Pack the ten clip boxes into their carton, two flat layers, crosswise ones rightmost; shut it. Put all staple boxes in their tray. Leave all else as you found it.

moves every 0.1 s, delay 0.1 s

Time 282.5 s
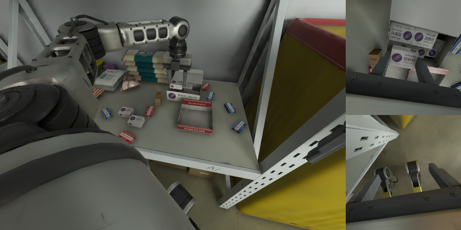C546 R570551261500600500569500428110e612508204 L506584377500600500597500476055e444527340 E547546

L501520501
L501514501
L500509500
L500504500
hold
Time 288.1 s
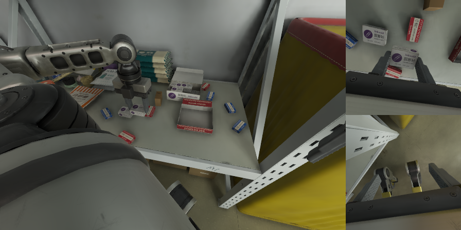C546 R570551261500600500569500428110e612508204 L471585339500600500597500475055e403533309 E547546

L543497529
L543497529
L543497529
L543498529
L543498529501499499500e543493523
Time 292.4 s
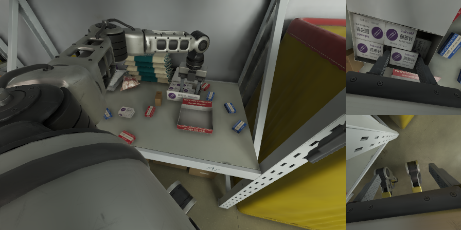C546 R570551261500600500569500428110e612508204 L521591374491600502597510477060e460529343 E547546

L498497501
L496499501
L492500502
L491500502
L491500502
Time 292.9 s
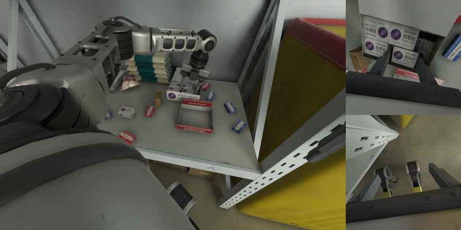C546 R570551261500600500569500428110e612508204 L519590374481598505595519477060e463528343 E547546

L493500502
L496500501
hold
hold
L502501500
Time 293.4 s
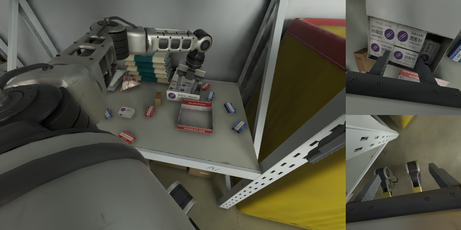C546 R570551261500600500569500428110e612508204 L516590375481598505595519477060e460528343 E547546

L504499499
L503492499
L499483498
L488473495
L476468490499501498500
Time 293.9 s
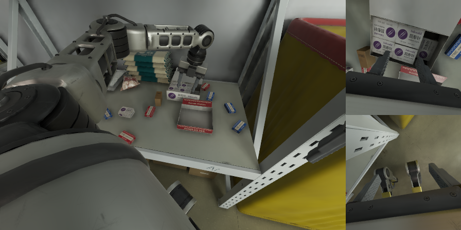C546 R570551261500600500569500428110e612508204 L516585374481598505595519477060e461527343 E547546

L463478484499501497500
L453491481499501496503
L449498479498502496500
L449500479498502496500
L450501479498501496500
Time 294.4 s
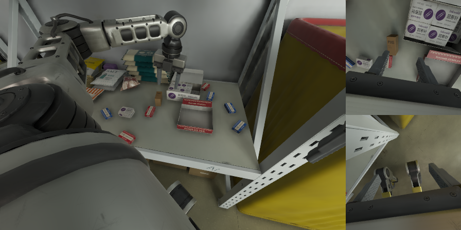C546 R570551261500600500569500428110e612508204 L493577365488599504596513474063e436526337 E547546

L449501478498501496503
L449501478498502496500
L449501479498502496503e458515456
L450503479498502496500e461518453
L453508480498502496500e468516453
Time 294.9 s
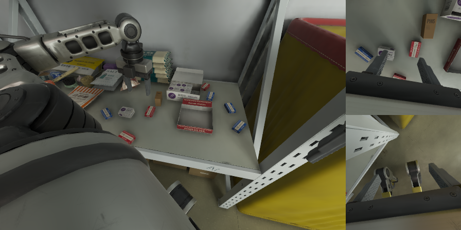C546 R570551261500600500569500428110e612508204 L465577353497600501596504471069e409532317 E547546

L464519485499501498500e478512461
L478526491499500499500
L490519496
L496507499500500500500
hold
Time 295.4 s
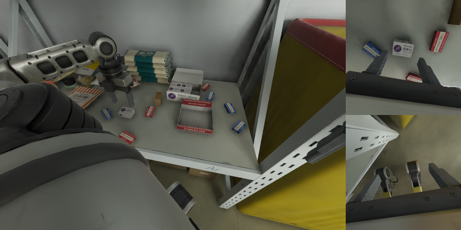C546 R570551261500600500569500428110e612508204 L452587347500600500595500469069e398538299 E547546

hold
L501500500
hold
L500506500500499500500
L499516500500497500500
L499523500500496500500
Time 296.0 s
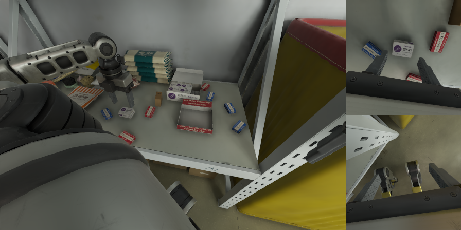C546 R570551261500600500569500428110e612508204 L452587347500600500595500470069e398538299 E547546

L500524501500496500500
L500520501
L500513500500499500500
L500507500
hold
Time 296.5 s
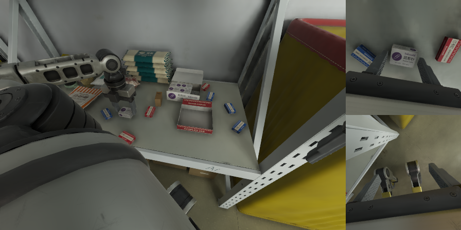C546 R570551261500600500569500428110e612508204 L451598347500600500597500475069e398537299 E547546

hold
hold
L500500500500500500494
hold
L500500500500500500494
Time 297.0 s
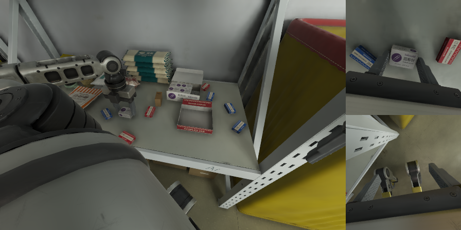C546 R570551261500600500569500428110e612508204 L451599347500600500597500475063e398537299 E547546

hold
L500500500500500500495
hold
hold
hold
L501486500e500505499
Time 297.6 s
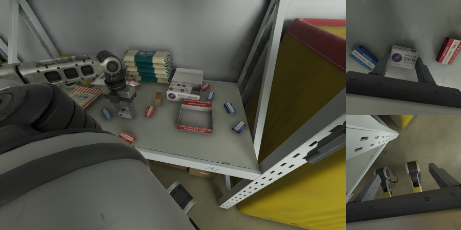C546 R570551261500600500569500428110e612508204 L451599347500600500597500475055e398537299 E547546

L503471501500502500500
L512466505500508500500
L523469509500514500500
L530479511500517500500
L532490512500518500500
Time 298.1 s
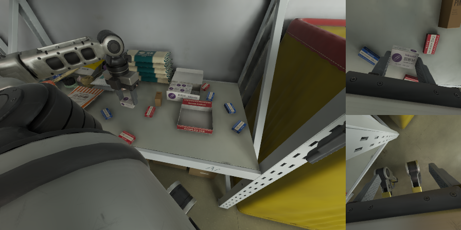C546 R570551261500600500569500428110e612508204 L458585350500600500592500461055e400537304 E547546

L533497513500519500500
L533499512500519500500
L532499512500519500500
L532499513500519500500
L533499513500519499500
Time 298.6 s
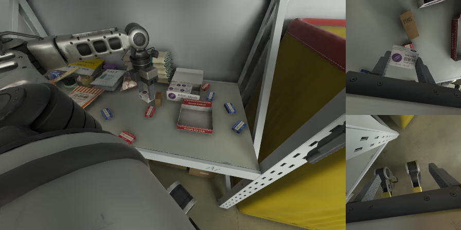C546 R570551261500600500569500428110e612508204 L476583357500600500573500431055e412532321 E547546

L533498512500519499500
L533498513501519500500
L532499513501519500500
L532499512500519500500
L532498512500519500500
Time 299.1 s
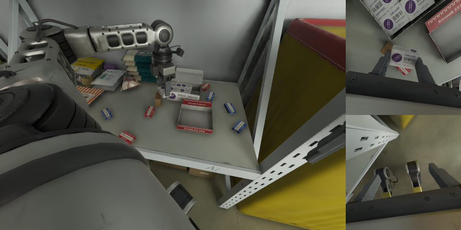C546 R570551261500600500569500428110e612508204 L494582364500600500543500410055e427528333 E547546

L533498513500519500500e530492513
L533499513500519499500e532491512
L533498513501519499500
L532499512501519500500
L532499512500519500500
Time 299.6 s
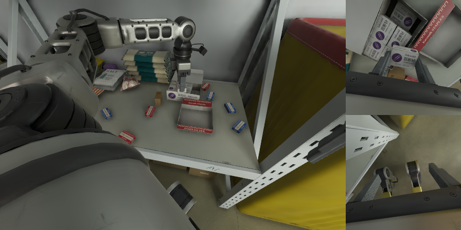C546 R570551261500600500569500428110e612508204 L512581371500600500508500400055e445524340 E547546

L532499512500518500500
L530498511501517500500
L525499509501515500500
L514499506500508499500
L505499502500502499500
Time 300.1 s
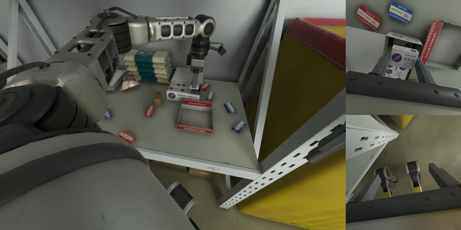C546 R570551261500600500569500428110e612508204 L527581377499600500477500403055e463524343 E547546

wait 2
L499500500500500500500
hold
L500504500
L501511500500501500500
L501514500
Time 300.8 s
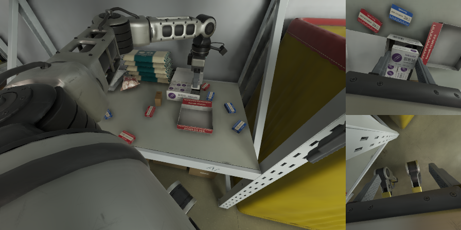C546 R570551261500600500569500428110e612508204 L528581377500600500477500403055e464524343 E547546

L501510500500501500500
L501505500
L500502500
hold
hold
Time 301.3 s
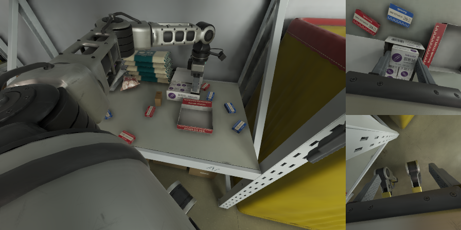C546 R570551261500600500569500428110e612508204 L528586377500600500475500403055e464526343 E547546

L501500500
L503500499
L503500499
L502500500
L502501500
L501503499
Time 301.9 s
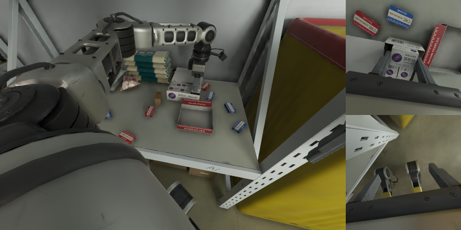C546 R570551261500600500569500428110e612508204 L529586377500600500475500403055e465526343 E547546

L500505499
L500505500
hold
hold
hold
L500506500
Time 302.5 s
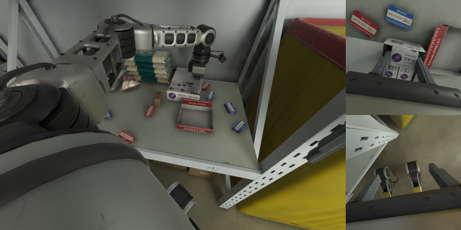C546 R570551261500600500569500428110e612508204 L529588376500600500475500403055e465527343 E547546

L500511500
L500511500e501502500
L500507500e502498500
L500503500e500500500
L500501500e500501500
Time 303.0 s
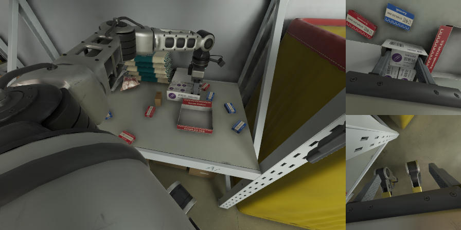C546 R570551261500600500569500428110e612508204 L529592377500600500475500403055e466528343 E547546

hold
hold
L500500500500500500510
L500500500500500500505
hold
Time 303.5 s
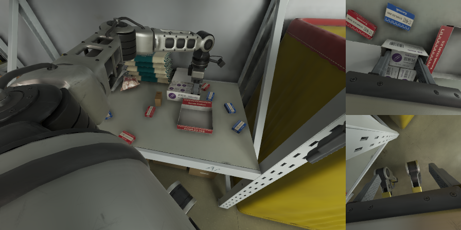C546 R570551261500600500569500428110e612508204 L529593377500600500475500403065e466528343 E547546

hold
hold
hold
L500487500
L500472500
L500459500
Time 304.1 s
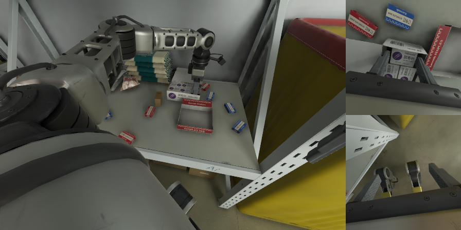C546 R570551261500600500569500428110e612508204 L529589377500600500475500403060e466527343 E547546

L500453500
L500448500e503480498
L500450500e505478497
L500458500
L499470500
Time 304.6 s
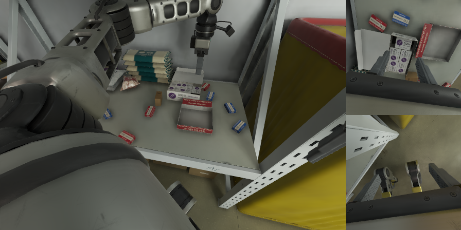C546 R570551261500600500569500428110e612508204 L529563377501600500475500403060e466517342 E547546

L500484500
hold
hold
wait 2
B500500499
B500500490
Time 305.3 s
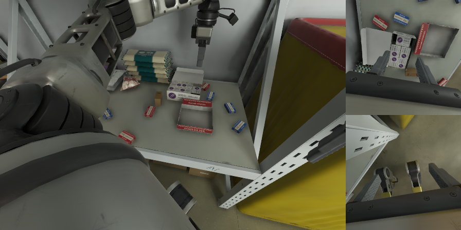C546 R570551261500600500569500428110e612508204 L529557377500600500475500403060e467514342 E547546

B500500474
B500500456
L502500499 B500500444
R501500499 B500500438
B500500439
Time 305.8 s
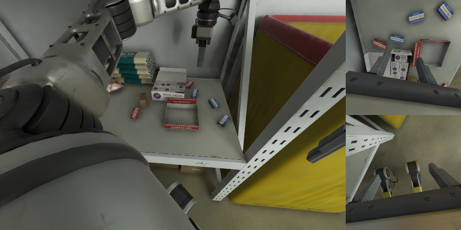C545 R568547264500600500567500426110e610504208 L531553380500600500473500404060e465511346 E547546

L500500500500501500500 B499500447
B499500461
R499500500 L499499501500500500500 B500500478
R499500501 L499500501
L498500500
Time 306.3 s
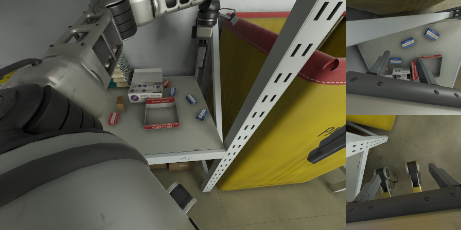C546 R568552264500600500569500428110e610509206 L528558379500600500475500403060e465516344 E547546

hold
hold
hold
L488504505499498500505
L475508511499497500513
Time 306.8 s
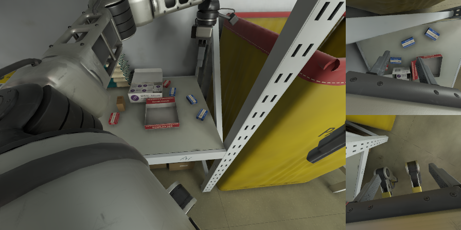C546 R568552264500600500569500428110e610509207 L527558379500600500475500403060e465516344 E547546

L463511516498495501500
L457512518498494501508
L453514520497494500500
L452515520497494500509
L452515521498494501500e477505496
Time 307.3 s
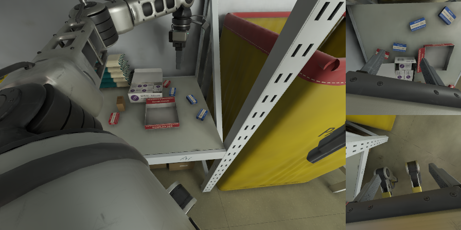C546 R568552264500600500569500428110e610509207 L504564389500600495485495401090e452520344 E547546

L453514521498494501508
L453513520498494500500
L453514520497494500508
L453514521497493501500
L455513520498494501505
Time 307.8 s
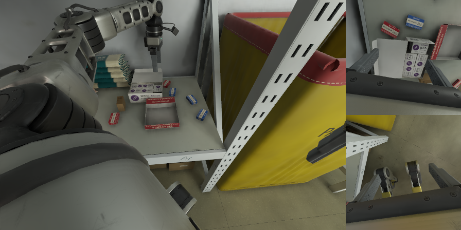C546 R568552264500600500569500428110e610509207 L478572400500600490497490401105e443524343 E547546

L463511516499495500500
L473508512499496500500
L486505506
L496502502
hold
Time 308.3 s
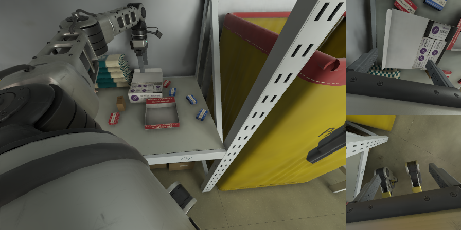C546 R568552264500600500569500428110e610509207 L463577406501599488504488401110e444526343 E547546

hold
L501510499
L501522498501500500500
L500528497502500500500
L500526496501501500500
L500517493496501500500
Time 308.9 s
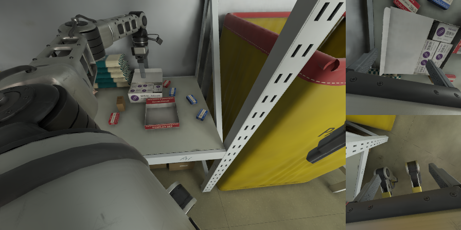C546 R568552264500600500569500428110e610509207 L463585405500599489504489401110e441529342 E547546

L501505490491500500500
L501491489492500499500e509495503
L500481490494500500500
L500476490494500500500
L501477490494500500500
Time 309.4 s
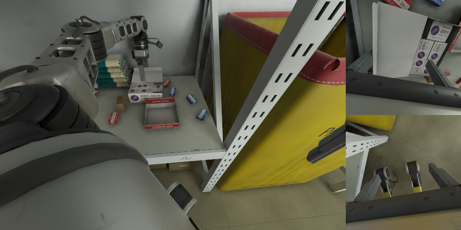C546 R568552264500600500569500428110e610509207 L464585400501598479503479402110e443529343 E547546

L501478488
L502481485500500500490
L503485483505500500500
L505489482510500500475
L504494482514500500500
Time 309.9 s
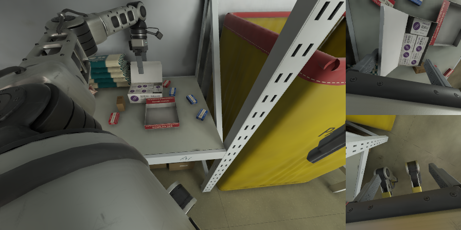C546 R568552264500600500569500428110e610509207 L465574393501597477503477403100e435526340 E547546

L503498484514500500500
L502500490508500500500
L501500496
hold
hold
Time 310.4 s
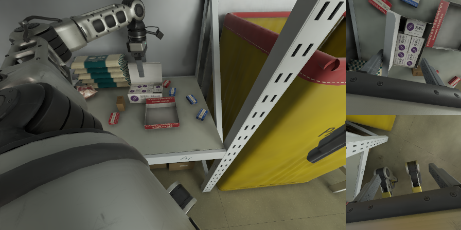C546 R568552264500600500569500428110e610509207 L466572387500600495503495400082e422528333 E547546

L502503491503500500482
L503507482505499500472
L502511479
L501515480501500500500
L500516483
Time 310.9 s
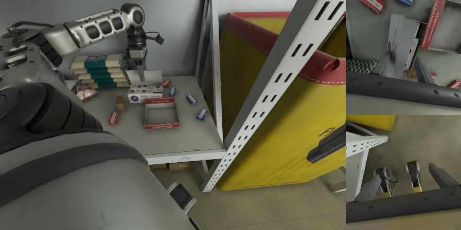C546 R568552264500600500569500428110e610509207 L467576380500600500504500400054e417530330 E547546

L500514487
L500512489
L501511491
L500509497
L500505502
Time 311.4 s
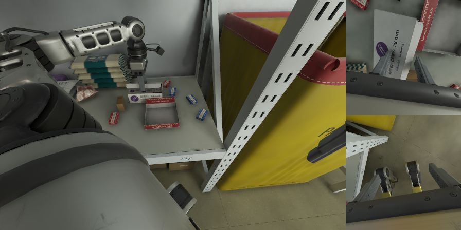C546 R568552264500600500569500428110e610509207 L467583373500600500504500400053e413532326 E547546

L500502504
L500500505
L500499505
L500500504501500500500
L500502502504500500500
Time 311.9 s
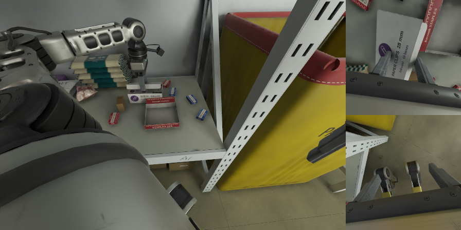C546 R568552264500600500569500428110e610509207 L467584375500600500504500400054e414532327 E547546

L500504500507500500500
L500506499509500500500
L500506499509500501500
L500505500507500501500
L500503500506500500500
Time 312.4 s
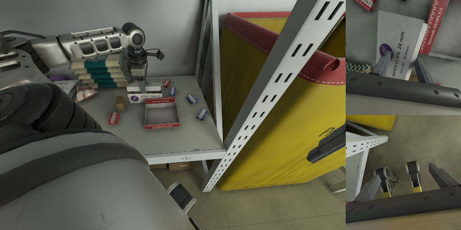C546 R568552264500600500569500428110e610509207 L467586375499599513504513401054e411533324 E547546

hold
hold
hold
L500500500500500500490
hold
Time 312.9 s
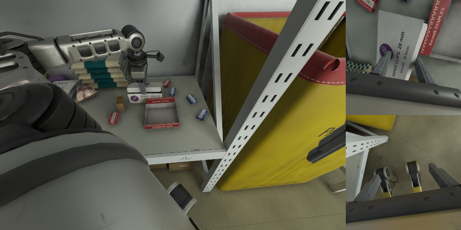C546 R568552264500600500569500428110e610509207 L467587375500598517504517402053e409533323 E547546

hold
hold
L500502499498500500500
L500504500495500500500
L500504500494500500495
